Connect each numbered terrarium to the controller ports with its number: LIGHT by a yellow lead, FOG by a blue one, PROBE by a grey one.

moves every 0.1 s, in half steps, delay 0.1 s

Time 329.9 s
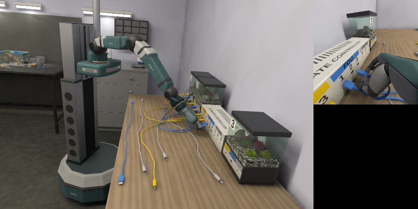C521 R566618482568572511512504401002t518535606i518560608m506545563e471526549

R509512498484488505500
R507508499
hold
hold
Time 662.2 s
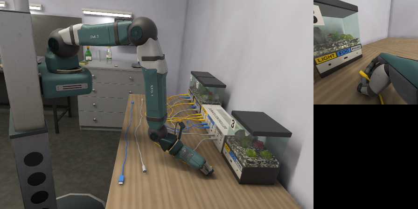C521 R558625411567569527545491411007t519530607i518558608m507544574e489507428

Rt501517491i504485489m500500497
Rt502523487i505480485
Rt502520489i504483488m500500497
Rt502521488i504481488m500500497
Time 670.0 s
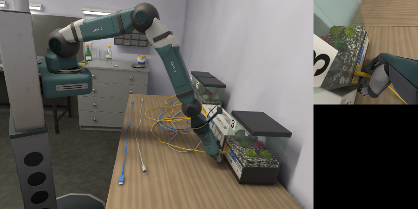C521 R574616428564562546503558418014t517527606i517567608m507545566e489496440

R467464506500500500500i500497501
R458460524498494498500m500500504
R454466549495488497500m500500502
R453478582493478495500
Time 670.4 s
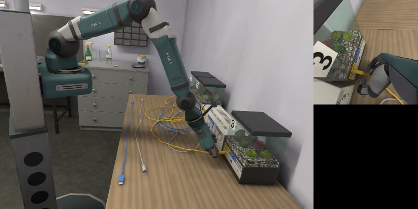C521 R568609429563562546504557418013t517527606i517567608m506543573e486487441

R453492607491470494500
R453498619488466492500
R454500623488464490500
R452500623490464490500
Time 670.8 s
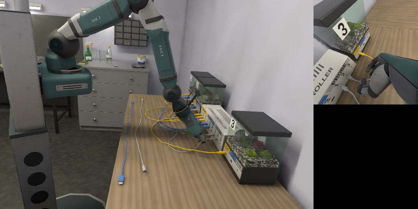C521 R557606449557563554523551417013t517527606i517566608m506543574e484480450

R452500623490464490500
R448500622490462490500
R441500619490462490500
R437500618492462489500
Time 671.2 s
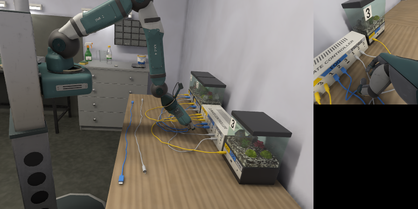C521 R546606474545563563549541423013t517527606i517566608m506543574e483478462

R437500618491462487500
R437500618491462487500
R435500616493460487500
R433500617493460487500
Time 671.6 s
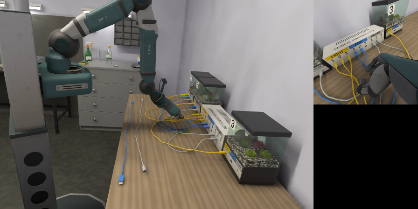C521 R532606498532565569572531438013t517527606i517566608m506543574e481479476

R433500617493460487500
R435500618495460487500
R435500618495460487500
R433504617495460487500
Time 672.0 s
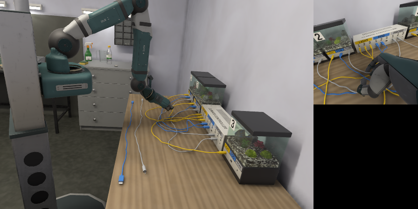C521 R518606522518566573590520460013t517527606i517566608m506543574e477481491

R433506617495460485500
R435512616497460484500
R435520616497462484500
R434526614499462484500
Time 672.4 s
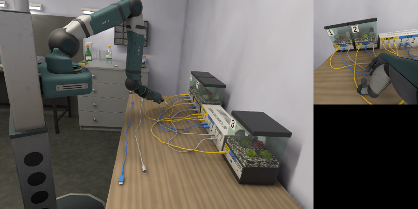C521 R503608546504568574599508488013t517527606i517566608m506543574e469484506

R434526612499464484500
R437526608499466486500
R442524601500470488500
R455518576502478489500
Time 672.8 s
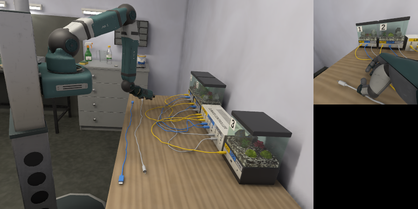C521 R489613569492569572599496514013t517527606i517566608m506543574e461493520

R471512548501486494500
R486506525
R494502511502498498500
hold
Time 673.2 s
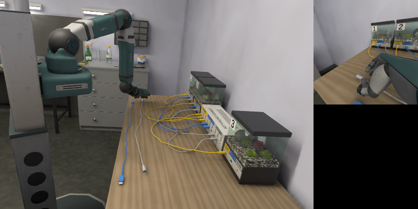C521 R482616580488569571596491525013t517527606i517566608m506543574e456497525

R500500500500500500500
hold
hold
R507508513
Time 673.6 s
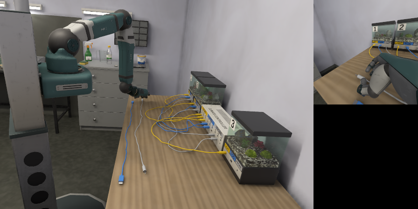C521 R482616581488569571596491526013t517527606i517566608m506543574e456497526

R511514526
R511520526500498500500
R510522520
R506524511
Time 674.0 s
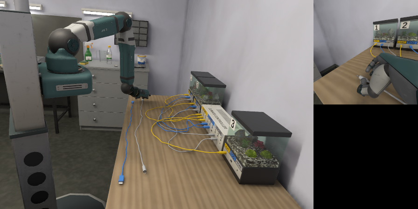C521 R483619585487569571596491526013t517527606i517566608m506543574e456501527

R503522504
R502518500
R502512500
R500508500
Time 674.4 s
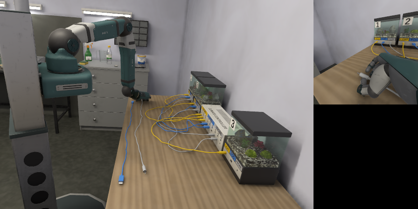C521 R484624587487569571596491526013t517527606i517566608m506543574e457505528

hold
hold
hold
Rt500504500i501494499
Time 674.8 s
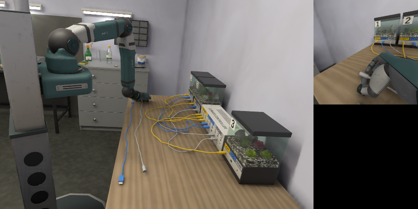C521 R484625587487569571596491526012t518528606i517566608m506543574e457506528

hold
Ri501495500
Rt500503500i501495500
Ri500495500
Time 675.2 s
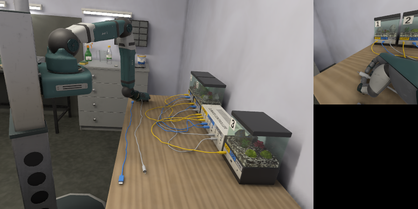C521 R484625587487569571596491526007t518530606i518561608m506543574e457506528

Rt499499500i500495500
Rt499497500i500495500
Rt500503498i501497498
Rt501514494i503489493m500500498
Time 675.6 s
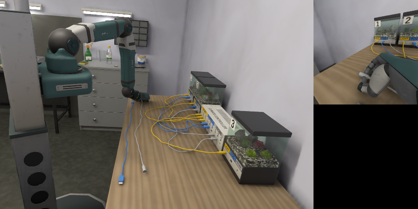C521 R484625587487569571596491526004t518531606i518556608m506543574e457506528

Rt502522488i504483486m500500497
Rt502523487i502481486m500500497
Rt502520489i498485490m500500497
Rt503521487i502481488m500500497
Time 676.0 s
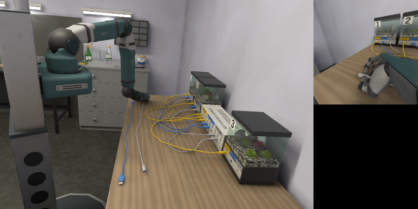C521 R484624587487569571596491526001t518533607i521555607m506544571e457506528

Rt503523484i504479485m500500497
Rt503524483i505478483m500500497
Rt502524483m500500497
Rm500500497
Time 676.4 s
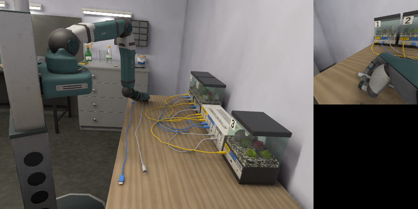C521 R484625587487569571596491526000t519534607i519555608m506544568e457506528

Rm500500497
R500500500
R502492500
R504482497i506478482m500501498
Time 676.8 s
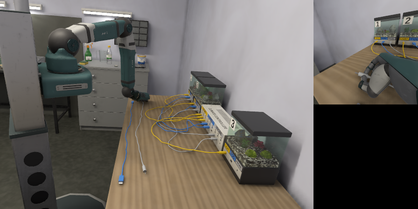C521 R484625587487569571596491526000t519535607i519556609m506544564e457506528

R509470484501504504500t501520487i505481485
R520462464499510506500t501516490i504484488m500501498
R533460439498516511500t500512493i503488492m500501498
R544462420497524515500t500510493m500501499
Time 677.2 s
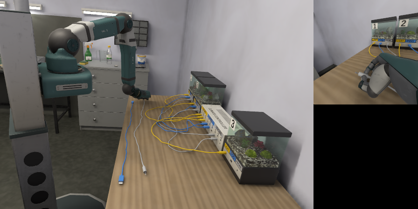C521 R486619583488569571597493523000t519535607i519556609m506545562e458500525

R550462409497528517500t500512493
R553462404499530516500t500514492i503486490m500500501
R555462402499530516500t501517490i504484488
R555464402499532516500t501519488i504482486
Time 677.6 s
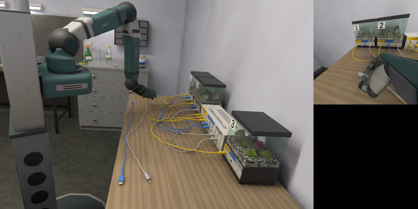C521 R497611565494569572600505504001t519534606i519555609m506546561e464488515

R554468400499532516500t502521486i505480484
R556474400499534516500t502523484i505478482
R556484398501534516500
R556492398501536516500
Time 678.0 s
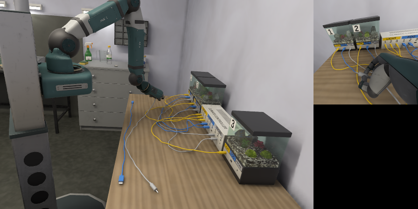C521 R508604544503569572597517480001t519535606i519555609m506545562e468478502

R557498395501536516500
R559500395503536516500
R559500393503538516500
R557500393503538516500
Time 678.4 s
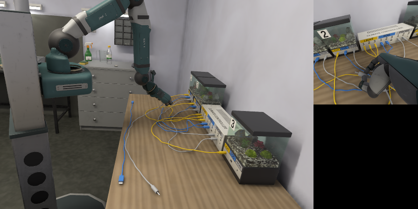C521 R521603523514568572585528456001t519535607i519556609m506545562e473474489

R557500393503536516500
R557500395505536515500
R557502393505536515500
R557504393505536513500
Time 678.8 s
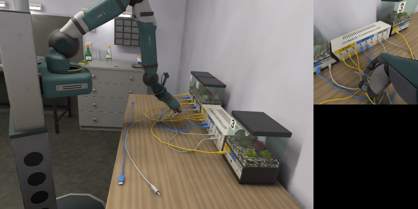C521 R533603501525568569567539437001t519535607i519556609m506545562e476472476

R557510393507536513500
R555518396507534513500
R554526398507532513500
R554532398507532513500
